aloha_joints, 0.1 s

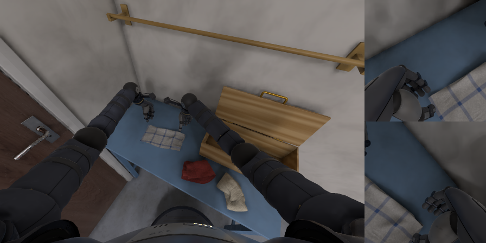R joints 44 0 -44 60 24 -80 49, 590 7 76, -37 19 -91, 91 -13 -40, 51, tips 15 14 124, 21 80 125, 4 80 125, -13 80 122, -28 83 109. L joints 54 13 -37 39 45 -74 -6, 646 199 74, -43 1 -90, -86 30 42, 24, tips 15 -27 124, 21 -66 125, 4 -66 126, -13 -66 122, -28 -69 109. Torso joints 771. Base. Head 0 52. Camera 125 0 716, 61 0 -79, 0 -100 0
[0.942, 0.232, -0.643, 0.686, 0.780, -1.286, -0.106, 0.25, 0.015, -0.027, 0.124, 0.021, -0.066, 0.125, 0.004, -0.066, 0.126, -0.013, -0.066, 0.122, -0.028, -0.069, 0.109, 0.776, -0.005, -0.764, 1.041, 0.413, -1.403, 0.856, 0.54, 0.015, 0.014, 0.124, 0.021, 0.080, 0.125, 0.004, 0.080, 0.125, -0.013, 0.080, 0.122, -0.028, 0.083, 0.109, 0.771, 0.000, 0.000, 0.000, 0.000, 0.909]

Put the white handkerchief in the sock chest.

[0.909, 0.272, -0.632, 0.783, 0.784, -1.294, -0.093, 0.25, 0.015, -0.026, 0.125, 0.021, -0.067, 0.126, 0.004, -0.067, 0.126, -0.013, -0.066, 0.122, -0.028, -0.069, 0.110, 0.772, 0.006, -0.795, 1.091, 0.408, -1.388, 0.790, 0.56, 0.015, 0.012, 0.124, 0.021, 0.081, 0.125, 0.004, 0.082, 0.125, -0.013, 0.081, 0.122, -0.028, 0.083, 0.109, 0.771, 0.000, 0.000, 0.000, 0.000, 0.909]
